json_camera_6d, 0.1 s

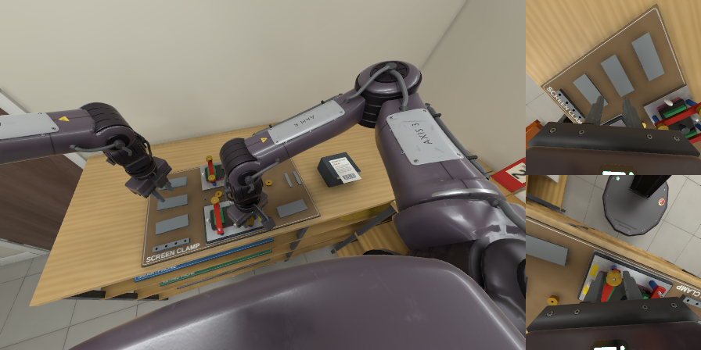R -41 144 565, 0 59 81, -72 56 -41, 34. L -323 61 579, 0 59 81, 36 -75 55, 34. Base. Camera 622, 0 -59 -81
{"right": {"position": [-0.041, 0.144, 0.565], "rotation": [0.695, 0.583, -0.422, -0.719, 0.562, -0.409], "gripper": 0.034}, "left": {"position": [-0.323, 0.061, 0.579], "rotation": [-0.935, -0.289, 0.207, 0.356, -0.752, 0.554], "gripper": 0.034}, "base": [0.000, 0.000, 0.000]}

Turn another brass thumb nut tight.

{"right": {"position": [-0.041, 0.144, 0.565], "rotation": [0.743, 0.542, -0.393, -0.669, 0.601, -0.437], "gripper": 0.034}, "left": {"position": [-0.324, 0.061, 0.579], "rotation": [-0.935, -0.289, 0.207, 0.356, -0.753, 0.554], "gripper": 0.034}, "base": [0.000, 0.000, 0.000]}
